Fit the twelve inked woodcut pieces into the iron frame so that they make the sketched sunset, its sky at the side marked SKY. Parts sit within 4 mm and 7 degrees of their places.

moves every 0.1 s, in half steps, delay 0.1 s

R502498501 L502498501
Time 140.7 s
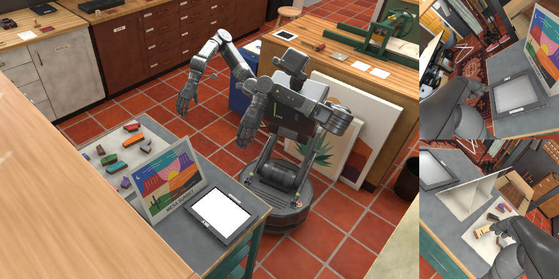C543 R479739566500600500449500414096t515488623i521606624m504606625r487607622l472604602e518692660 L540716490500600500551500586096t515512623i521394624m504394625r487393622l472396602e624687481

Rm500498500
Ri498500500m500481499r500489501l500498501
Ri496500500m500456485r500458494l502476507
Ri495500500m502445462r502437467l506446496
Rm502458456r503449447l507439468
Ri498500500m502482469r502476456l505461455
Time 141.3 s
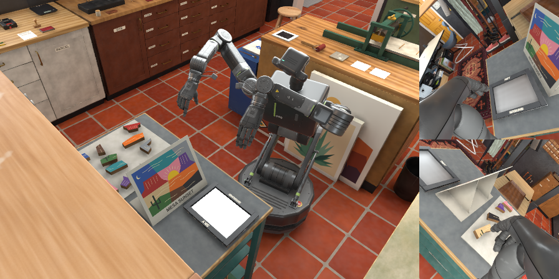C543 R479739566500600500449500414074t515488623i516605624m505548591r489543591l477550598e518692660 L540716490500600500551500586096t515512623i521394624m504394625r487393622l472396602e624687481

Rr501496479l501489465
Rm500499494l500501483
Rm500500495r500500498
R502504499r500501496l501500497e494516500 L502506499e489522493
R501520498502500499500e485544498 L501524496502500499500e475562478
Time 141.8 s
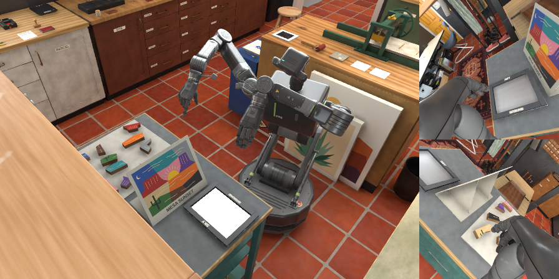C543 R479739566500600500449500414072t515488623i516605624m506544575r490540569l479539560e518693660 L540716490500600500551500586096t515512623i521394624m504394625r487393622l472396602e623688480

R500542494r500500498e484568494 L498546494e461598468
R498554494r500500499e490578495 L498558494e455614468
R501554498e497576497 L501556498e456608472
R504544501e501568498 L504544501500500500500e463588480
R505534503e505562496 L506532505e473558487
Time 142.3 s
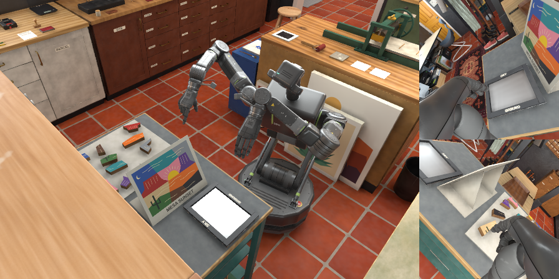C543 R478753565501600501449501414072t515488623i516605624m506544574r490540566l479539560e516711659 L539730489501600501551498586096t515512623i521394624m504394625r487393622l472396602e613714472

R506528505e507564496 L506526506e484536490
R506516505e507566496 L506516506498500501500e490522495
R504500505498500501500e504544499 L506500506e494504500
R504492505e501518502
hold
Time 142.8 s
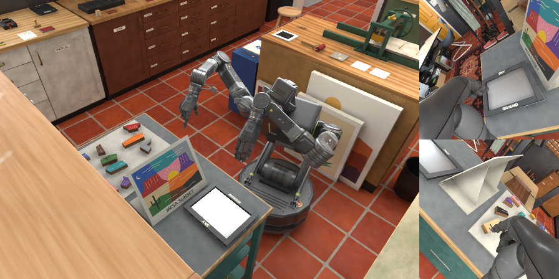C543 R478756566500600499449500414072t515488623i516605624m506544574r490540566l479539560e518724659 L540733490500600500551500586096t515512623i521394624m504394625r487393622l472396602e611718471

L502502501500500500500
hold
hold
R496498499501500502500
R485494498501502502500e479514494
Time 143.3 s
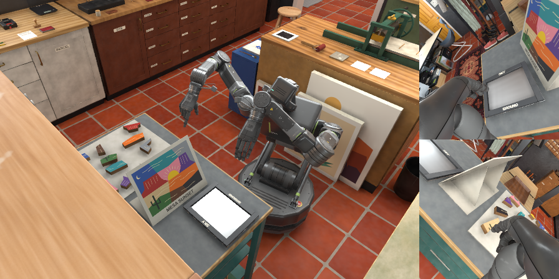C543 R478756566500600500449500414072t515488623i516605624m506544574r490540566l479539560e518724659 L540734490500600500551500586096t515512623i521394624m504394625r487393622l472396602e611719471

R467488495499504504500e461526489
R452486494500506506500e447538483
R439482491500510506500e437544473
R427482487500514506500e425552460
R421480482500516506500e423554452
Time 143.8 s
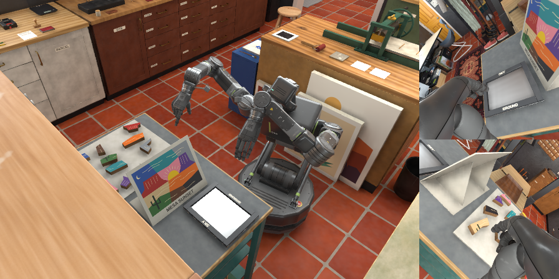C543 R464753564496600500443497418072t515488623i516605624m506544574r490540566l479539560e504733653 L540734490500600500551500586096t515512623i521394624m504394625r487393622l472396602e611719471

R419482481499520504500e422554442
R422484478499522502500e425554433
R427488474498524501500e432550427
R437492471499524498500
R450494471501522496500
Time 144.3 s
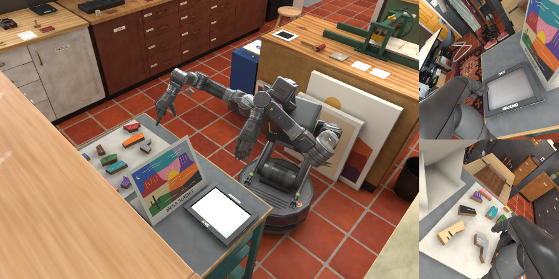C543 R444750557496600499428496431072t515488623i516605624m506544574r490540566l479539560e486747636 L539734490500600500551500586096t515512623i521394624m504394625r487393622l472396602e611719471

R461496474501520496500
R473498479501516496500e470520449
R483498486501512496500
R493498492
hold
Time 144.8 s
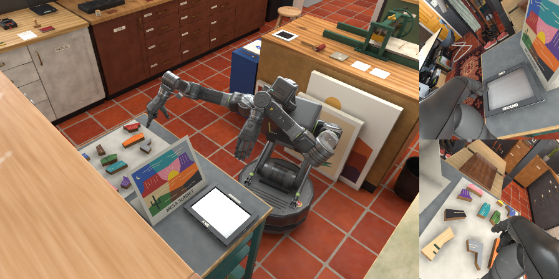C543 R438750552501600500420501440072t515488623i516605624m506544574r490540566l479539560e479751623 L540734490500600500551500586096t515512623i521394624m504394625r487393622l472396602e612718471

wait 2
R502496501
hold
R504494501
R504492501
R504494501
hold
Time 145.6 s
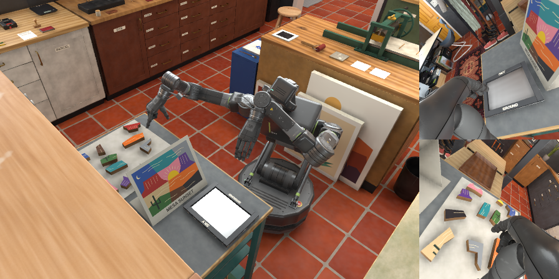C543 R438750552500600500420500440072t515488623i516605624m506544574r490540566l479539560e479751623 L540734490500600500551500586096t515512623i521394624m504394625r487393622l472396602e612719471

hold
hold
B502497501
B506489505
B512477511
B518466516
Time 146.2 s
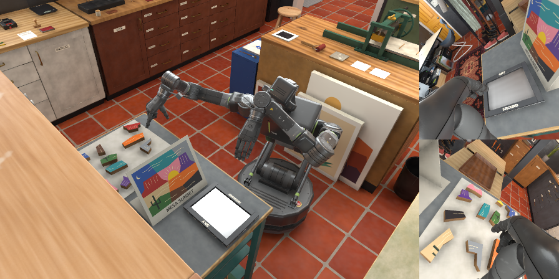C543 R434749550500600500421500439072t515488623i516605624m506544574r490540566l479539560e473751621 L537733489500600500550500587096t515512623i521394624m504394625r487393622l472396602e608719471

L496500501 B523457519
B527450522
B530444525
B531442527
B531443527
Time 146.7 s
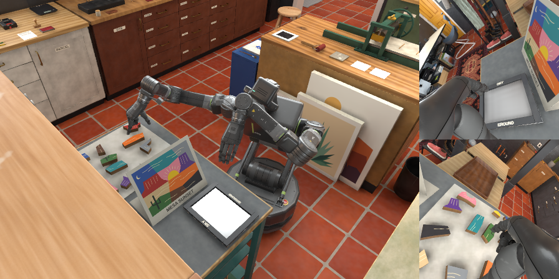C543 R410750537500600500426500433072t515488623i516605624m506544574r490540566l479539560e441752610 L517734484500600500543500590096t515512623i521394624m504394625r487393622l472396602e588719471

B530445525
B528449523
B523456520
B518465516
B512477511
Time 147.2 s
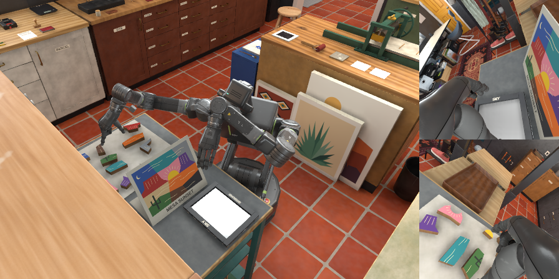C543 R385751520501600500432501427072t515488623i516605624m506544574r490540566l479539560e412752596 L496734476500600500535499594096t515512623i521394624m504394625r487393622l472396602e569719470

B507488506
hold
hold
hold
hold
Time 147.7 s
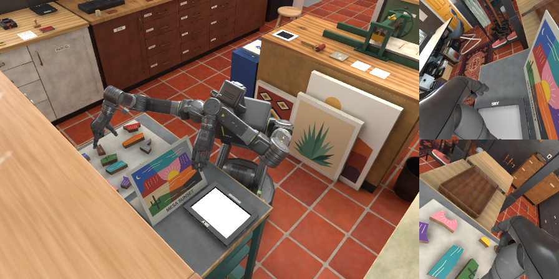C543 R382750517500600500433500426072t515488623i516605624m506544574r490540566l479539560e408751594 L493733475500600500534500594096t515512623i521394624m504394625r487393622l472396602e567718469

hold
hold
hold
hold
R503492503 L503492503
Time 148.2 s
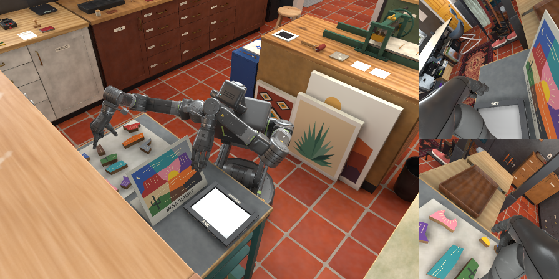C543 R381750517500600500433500426072t515488623i516605624m506544574r490540566l479539560e408751594 L493734475500600500534500594096t515512623i521394624m504394625r487393622l472396602e567719469

R503478503e501488498 L504480505498500501500e498484507
R504462505498500501500e502474499 L504464507e500472513
R504448507e503464497 L505450509e501464516
R506446505498500501500e502466487 L506446505e497466518
R502446499e503462489 L502446501498500501500e497464518
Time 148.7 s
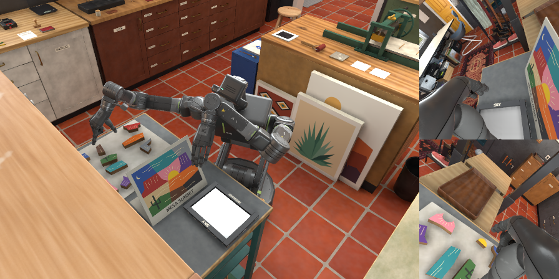C543 R381742518500600499433499426072t515488623i516605624m506544574r490540566l479539560e409745593 L493726476500600499534501594096t515512623i521394624m504394625r487393622l472396602e567711473

R502458499e505462494 L502458499e498470515
R502456499e505460496 L502458499e498468515
R502456501e506460498 L502456501e501466516
R504458501e506460500 L503460503e503468516
R502456501e506458500 L502458501e501464516
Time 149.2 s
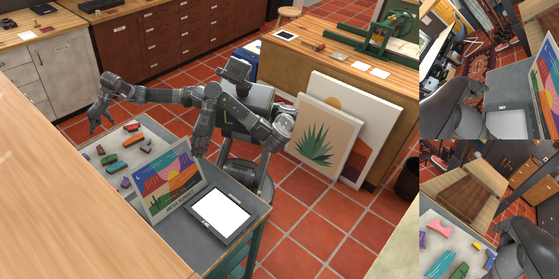C543 R381730518500600499433499426072t515488623i516605624m506544574r490540566l479539560e410735592 L493714476500600499534501594096t515512623i521394624m504394625r487393622l472396602e567702477

R502456499e506458498 L502456499e501466516
R502460499e506462498 L504462499e500470515
R502462499e508464498 L502462499e500470515
R504456499e507458496 L502456499e499466517
R502454501e508456498 L502454499e497464518
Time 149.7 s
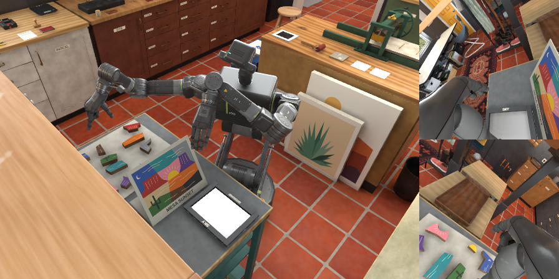C543 R381720518500600499433499426072t515488623i516605624m506544574r490540566l479539560e412724591 L493704476500600499534501594096t515512623i521394624m504394625r487393622l472396602e568693481

R502456499e507456496 L502458499502500499500e496468516
R502458499502500501500e506460494 L502462499e494472516
R503464497e506464494 L501464498e494476514
R501470498e508468498 L503470497e493482512
R501478498500500500500e506474500 L501480498e495488510
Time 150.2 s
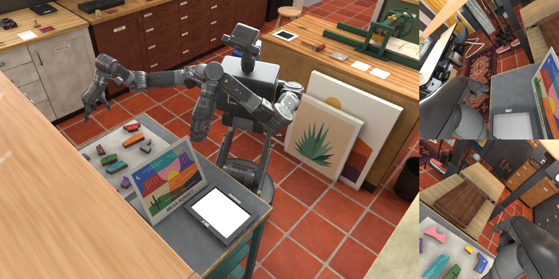C543 R381710517500600500433500426072t515488623i516605624m506544574r490540566l479539560e413714590 L493693475500600500534500594096t515512623i521394624m504394625r487393622l472396602e567686484

Re504488499 Le494498506
hold
R502498499500500500500
L504496501500500500500
hold
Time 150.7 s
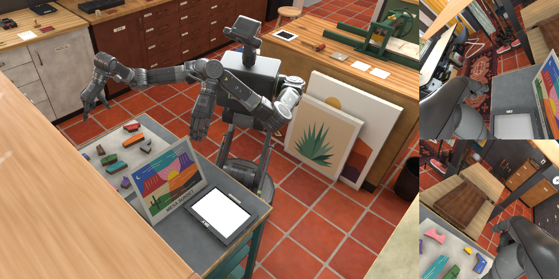C543 R381709517500600500433500426072t515488623i516605624m506544574r490540566l479539560e414712590 L492693475500600500534500594096t515512623i521394624m504394625r487393622l472396602e567686485

R505494503
Re498486513
Re497476524 L502496501
Re497468530
Re498470528
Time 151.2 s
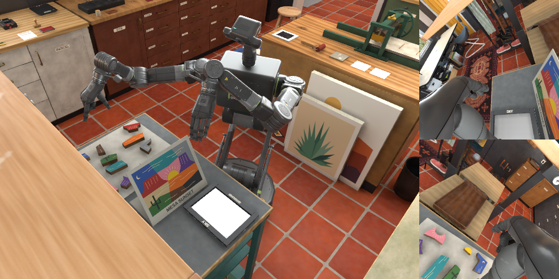C543 R381709517500600500433500426072t515488623i516605624m506544574r490540566l479539560e413708594 L493692475500600500534500594096t515512623i521394624m504394625r487393622l472396602e567686485

Re499466530
Re499470525
Re500474521
Re501478516
Re500478515
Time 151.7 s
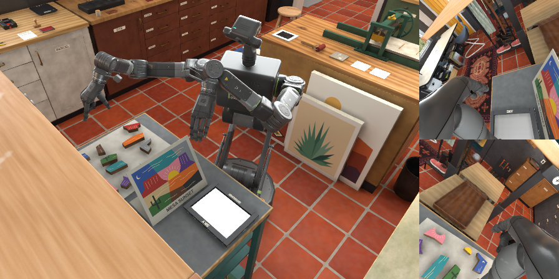C543 R381709517500600500433500426072t515488623i516605624m506544574r490540566l479539560e413701600 L493692475500600500534500594096t515512623i521394624m504394625r487393622l472396602e567686485

Re500478515
hold
Re502480512 Le496500501
hold
Re503480511 Le496502501
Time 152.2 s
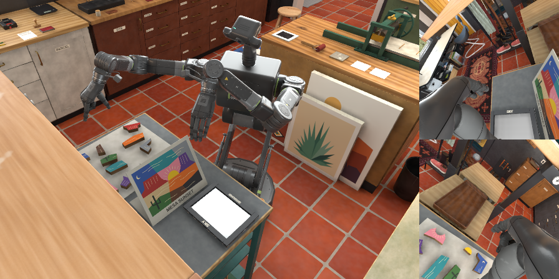C543 R381709517500600500433500426072t515488623i516605624m506544574r490540566l479539560e414696603 L493692475500600500534500594096t515512623i521394624m504394625r487393622l472396602e567687485

Re505476509
hold
Re504484507
hold
hold
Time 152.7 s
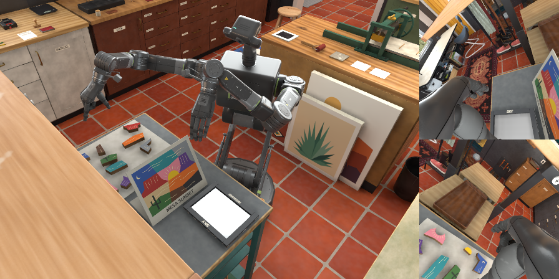C543 R381709517500600500433500426072t515488623i516605624m506544574r490540566l479539560e414692605 L493692475500600500534500594096t515512623i521394624m504394625r487393622l472396602e567686485

hold
hold
R511508507500506500500t500503501i500498501 L520500502e515498493
R519522515500514500500t500508501i500492501e502508520 L536504502e533494486
R532544524501524502500t500511501i500489501 L557508502e561486480
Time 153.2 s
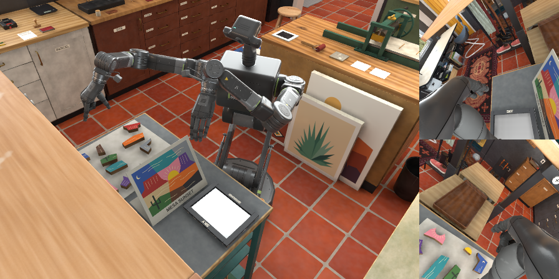C543 R382711518501600500431501428070t515489623i516604624m506544574r490540566l479539560e414693607 L495693475501600500534500594096t515512623i521394624m504394625r487393622l472396602e570686483

R543560531501530502500t500512501i500488501 L568508502e575478479
R556586539500530500500t500512500i500488500 L580514503e592474480
R562604546500528500500t500512500i500487500 L590520502e606472485
R565610549500518500500t500511500i500489500 L601516503e619466491
R563612550t500506500i500495500l500500499 L609520502e628468503
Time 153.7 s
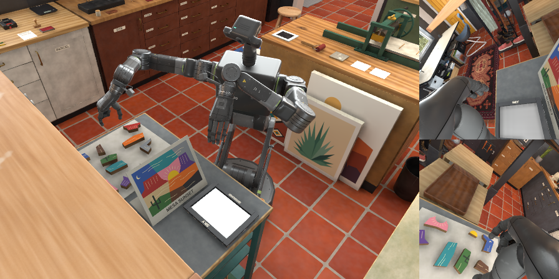C543 R394731527499600500415499447041t515508625i516584625m506544574r490540566l479539560e416701619 L514697475500600499534501594096t515512623i521394624m504394625r487393622l472396602e596680479

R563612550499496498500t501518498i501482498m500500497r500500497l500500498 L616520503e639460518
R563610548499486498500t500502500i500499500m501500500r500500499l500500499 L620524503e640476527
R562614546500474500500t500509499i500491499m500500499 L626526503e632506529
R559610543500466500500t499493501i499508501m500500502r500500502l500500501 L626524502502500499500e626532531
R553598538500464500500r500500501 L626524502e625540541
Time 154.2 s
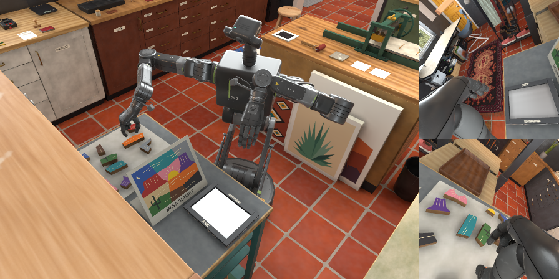C543 R410761539499600500422500438024t515520624i516573625m506544573r490540565l479539559e423709635 L544704477500600500534500594096t515512623i521394624m504394625r487393622l472396602e631678486

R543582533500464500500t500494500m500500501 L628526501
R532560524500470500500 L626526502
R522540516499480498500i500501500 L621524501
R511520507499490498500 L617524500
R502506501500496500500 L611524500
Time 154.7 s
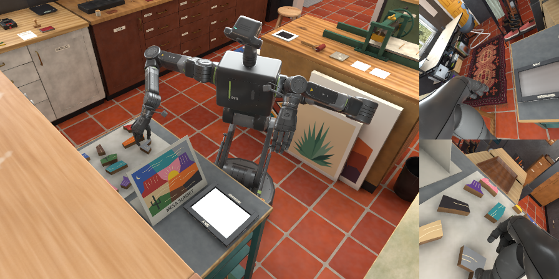C543 R419779546500600500440500420033t515514624i515579626m506544574r490540566l479539559e428710642 L576710478500600500534500594096t515512623i521394624m504394625r487393622l472396602e662691505

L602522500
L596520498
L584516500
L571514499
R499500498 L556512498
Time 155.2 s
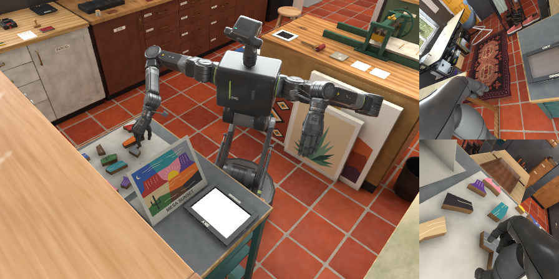C543 R419779546500600500441500419033t515514624i515580626m506544574r490540566l479539559e428710642 L601716479500600500534500594096t515512623i521394624m504394625r487393622l472396602e677701529

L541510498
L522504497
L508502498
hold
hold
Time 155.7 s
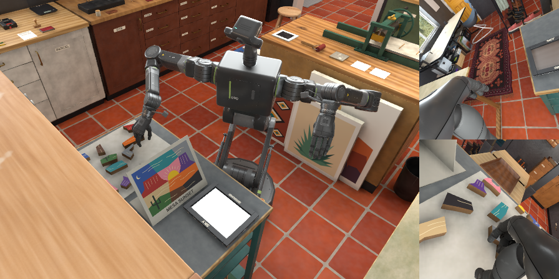C543 R419779546500600500441500419033t515514624i515580626m506544574r490540566l479539559e428710642 L609717479500600500534500594096t515512623i521394624m504394625r487393622l472396602e679703536

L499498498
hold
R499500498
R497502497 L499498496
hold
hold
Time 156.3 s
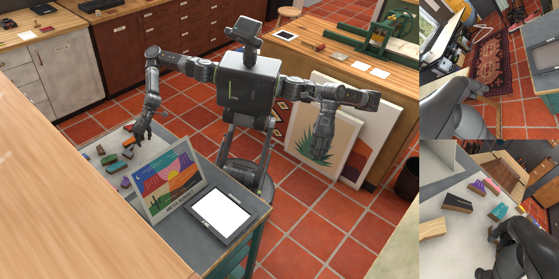C543 R418779546500600500441500420033t515514624i515580626m506544574r490540566l479539559e427710642 L608717479500600500534500594096t515512623i521394624m504394625r487393622l472396602e679702536

hold
R489498491
R474496483500498500500
R452494473
R438494467500496500500
